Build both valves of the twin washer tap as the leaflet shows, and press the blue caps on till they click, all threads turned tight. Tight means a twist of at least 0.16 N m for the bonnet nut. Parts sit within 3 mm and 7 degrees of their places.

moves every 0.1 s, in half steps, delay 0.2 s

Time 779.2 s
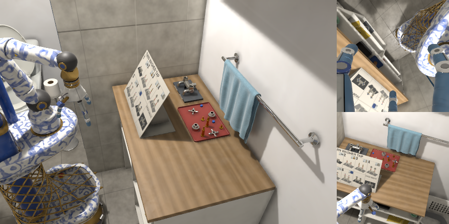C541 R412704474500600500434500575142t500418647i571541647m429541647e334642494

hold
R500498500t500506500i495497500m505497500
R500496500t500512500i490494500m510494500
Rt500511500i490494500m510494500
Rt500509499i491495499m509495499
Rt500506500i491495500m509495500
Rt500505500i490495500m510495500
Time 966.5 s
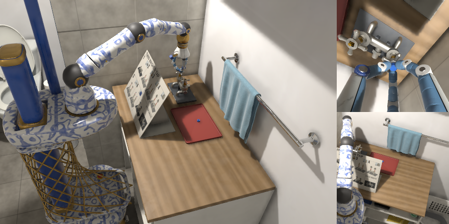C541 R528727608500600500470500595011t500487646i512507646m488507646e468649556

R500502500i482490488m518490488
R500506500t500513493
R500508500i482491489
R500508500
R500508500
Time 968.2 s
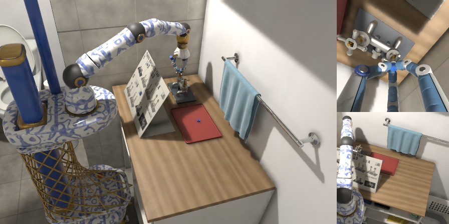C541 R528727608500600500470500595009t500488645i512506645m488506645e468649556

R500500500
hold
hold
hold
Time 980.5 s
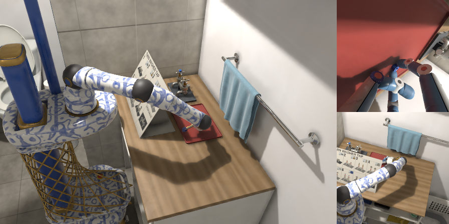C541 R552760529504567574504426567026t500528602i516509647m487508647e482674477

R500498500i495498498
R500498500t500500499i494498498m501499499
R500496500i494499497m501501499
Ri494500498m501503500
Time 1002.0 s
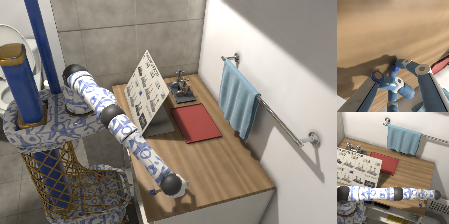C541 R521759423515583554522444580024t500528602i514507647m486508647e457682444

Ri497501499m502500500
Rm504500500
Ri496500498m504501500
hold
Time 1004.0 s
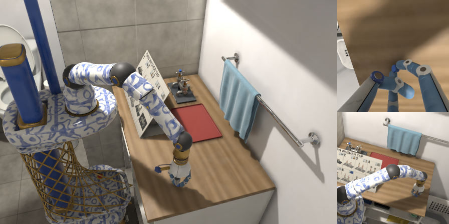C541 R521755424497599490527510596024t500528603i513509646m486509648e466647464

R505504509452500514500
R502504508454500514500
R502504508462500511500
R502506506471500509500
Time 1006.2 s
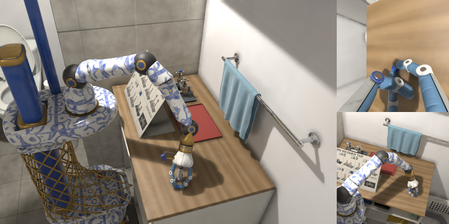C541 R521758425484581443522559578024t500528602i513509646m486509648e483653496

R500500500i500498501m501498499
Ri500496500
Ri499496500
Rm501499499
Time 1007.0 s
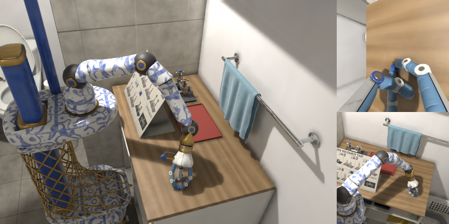C541 R521758425484581443522559578023t500528602i514505647m485507647e483654496

R498496501i499504499
R500496500i500503500m501499499
Ri501500500
Rt500500499i501497500
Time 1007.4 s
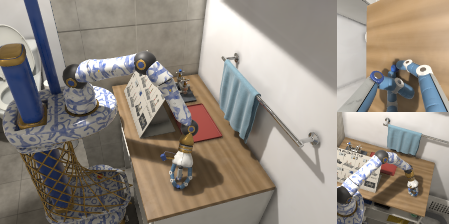C541 R521758425484581443522559578025t500528603i513510646m485506647e483653496

hold
Rt500500499i502501500m497502500
Rm498501500
Rt500500501m498501500
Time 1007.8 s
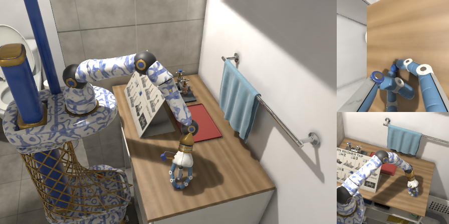C541 R521758425484581443522559578025t500528602i515508647m485505646e483653496

Ri502501500m498502500
Ri503501500m498503500
Rm498504500
Rt500500499i503501499m498504500
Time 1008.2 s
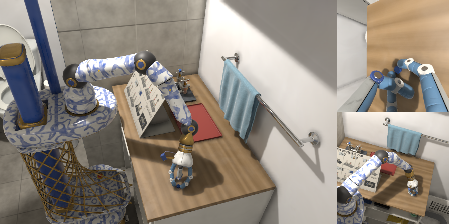C541 R521758425484581443522559578028t500528603i516510647m482507646e483653496

Ri503501500m497503501
Ri503501500
Rt500500501
Rt500500501m499501500
hold
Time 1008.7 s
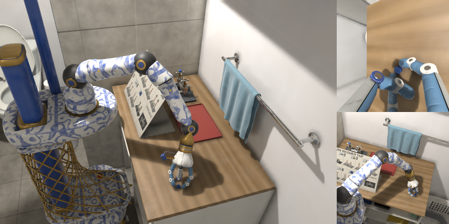C541 R521758425484581443522559578035t500528602i521512646m479512647e483653496

hold
R500496500t500500499
R501494502
R501490504
R501488504502500499500t500500501
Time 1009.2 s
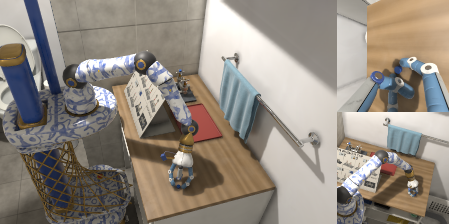C541 R521758425484581443522559578035t500528602i521512647m479512647e483653496

R501486502510500497500t500500501
R500486500517500495500
R499488498529500493500
R499488498537500491500t500500499
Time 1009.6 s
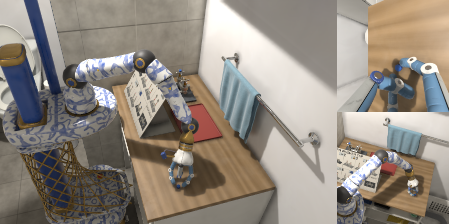C541 R521755426484582446523557579036t500528603i521512647m479512647e482650495

R499488496540500488500
R497488497542502487500
R498488494544502487500t500500501
R498488494542500487500t500500501
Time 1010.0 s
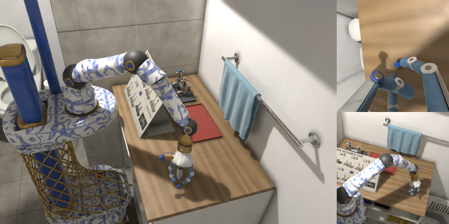C541 R522753426489592463525539589036t500528602i521512647m479512647e475644481

R498490494535500490500
R499494496525500493500
R499498498515500495500t500500499
hold
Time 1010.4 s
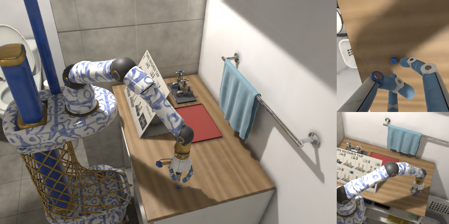C541 R521750426498600494528507596036t500528603i521512647m479512647e466644466

hold
hold
R500498500t500488521i496498500m505497500
Rt500453544i497499500m503498500
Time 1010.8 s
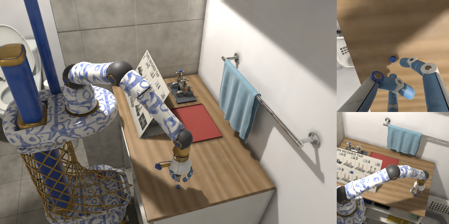C541 R522750426500600500528500596036t500528602i521512647m479512647e464645462

R500496500t500459538
R500494500t500466523
R500494500t500484507
R501494502t500492503
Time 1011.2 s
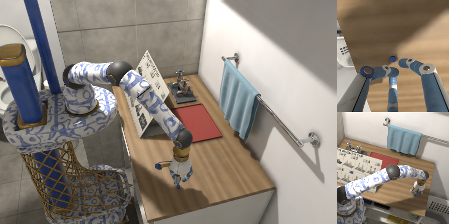C541 R522750425500600500528500596016t500495640i519511647m481511647e464645462

R502494501
Rt500498500
Rt500499500
R500504500
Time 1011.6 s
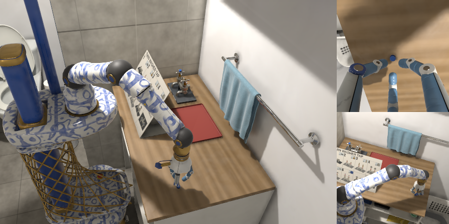C541 R522748426500600500528500596026t500479647i519511647m481511647e464644463

R500506500
R500506500
R500506500
R500506500
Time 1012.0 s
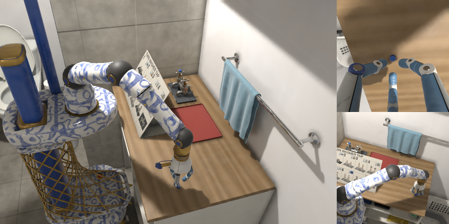C541 R522749426500600500528500596027t500478647i519511647m481511647e464645463

R500506500
R500506500
R500506500
R500506500
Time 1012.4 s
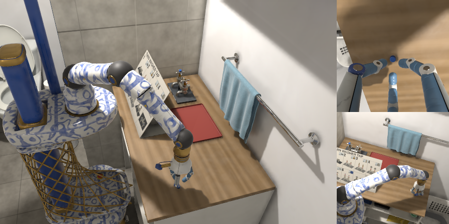C541 R522750426500600500528500596027t500478647i519511647m481511647e464645462

R500506500
hold
R500502500
hold
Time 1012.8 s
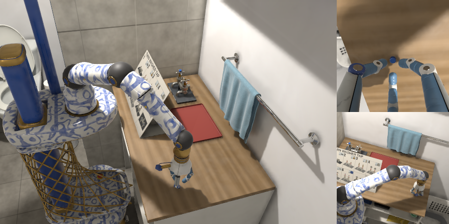C541 R522752426500600500528500596027t500478647i519511647m481511647e464646462

hold
R498500501
hold
hold
R500508500
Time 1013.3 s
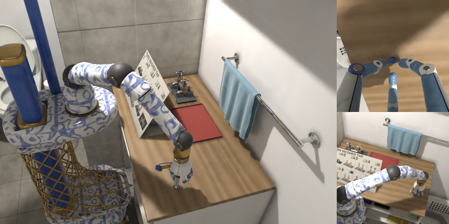C541 R522752426500600500528500596027t500478647i519511647m481511647e465646462

R500520500
R500526500
R500526500
R500520500
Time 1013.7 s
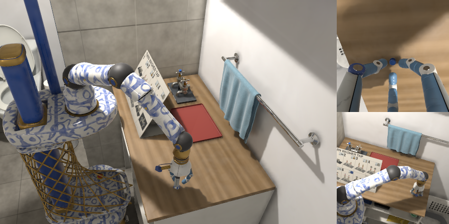C541 R522754426500600500528500596027t500478647i519511647m481511647e465648462

R500514500
hold
hold
hold
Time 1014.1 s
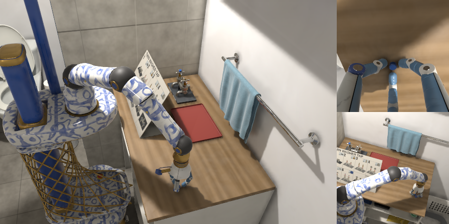C541 R522759426500600500528500596027t500478647i519511647m481511647e466650461

Rt500505500i496497500m505498500
hold
Rt500505500i496497500m505497500
Rt500505500i495497500m504497500
Rt500504499i496498498m504497498
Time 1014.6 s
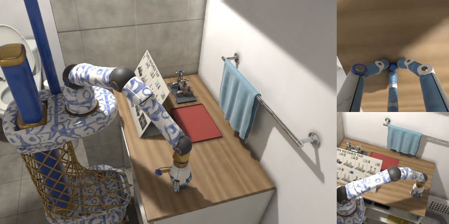C541 R522759426500600500528500596019t500483647i516509647m485509647e466650461

Rt500507497i491495496m509495496
R500494500
R500482500t500506497
R503470512
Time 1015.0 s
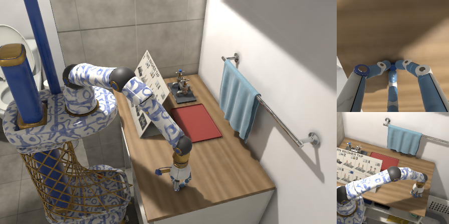C541 R522759426500600500528500596012t500486646i512507646m488507646e466650461

R511462530
R518462555
R525466578
R530472593
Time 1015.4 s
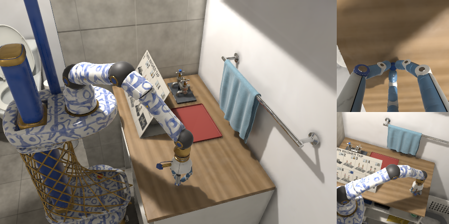C541 R523753430500600500528500596011t500487646i512507646m488507646e465646463

R535474602
R535476604
R535476604
R533476605
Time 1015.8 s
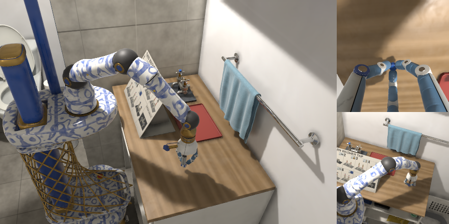C541 R530746450501600500528500596011t500487646i512507646m488507646e468639474

R533476605
R533476605
R535476604
R533476605
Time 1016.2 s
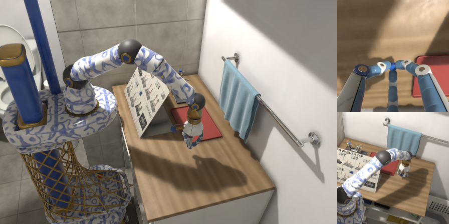C541 R537742473500600500528500596011t500487646i512507646m488507646e471635486

R532476607
R524476608
R515476608
R505476609
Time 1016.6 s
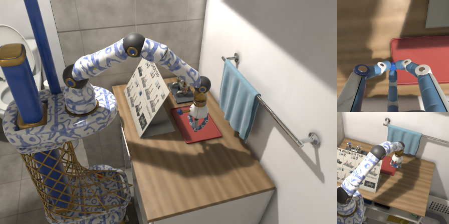C541 R544736496500600500528500596011t500487646i512507646m488507646e474634497

R497476609
R491474609
R484474609
R482476608
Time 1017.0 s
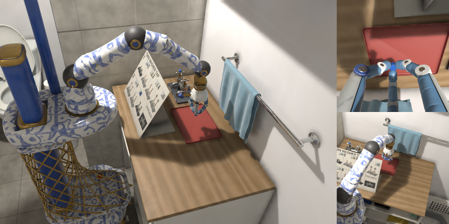C541 R545731520500600500528500596011t500487646i512507646m488507646e474633509

R482476608
R483476610
R482476608
R480476608
